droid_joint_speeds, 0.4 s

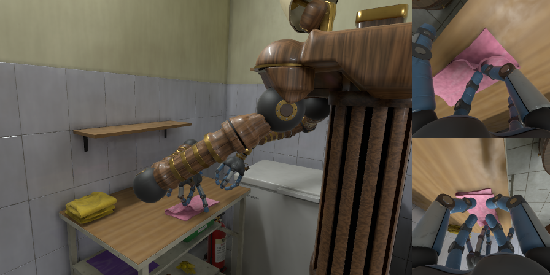R joints 78 77 -119 135 47 -52 -49, 524 -213 99, 36 35 -86, -50 86 14, 34, tips 0 -27 179, 26 0 179, 0 26 179, -27 0 178. L joints 33 56 -92 108 53 -97 -14, 592 20 64, 8 0 -100, -6 100 -1, 2, tips 0 13 179, 116 0 177, 0 -8 180, -116 0 177. Torso joints 383. Base. Camera -132 897 592, 56 -81 -17, -82 -58 3

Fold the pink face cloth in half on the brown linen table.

[0.00, 0.00, 0.00, 0.00, 0.00, 0.00, 0.00, 0.83, 0.000, 0.000, 0.000, 0.000, 0.000, 0.000, 0.000, 0.000, 0.000, 0.000, 0.000, 0.000, 0.10, -0.03, -0.14, 0.13, -0.15, 0.03, 0.13, 1.00, 0.000, 0.000, 0.000, 0.000, 0.000, 0.000, 0.000, 0.000, 0.000, 0.000, 0.000, 0.000, 0.002, 0.000, 0.000, 0.000]
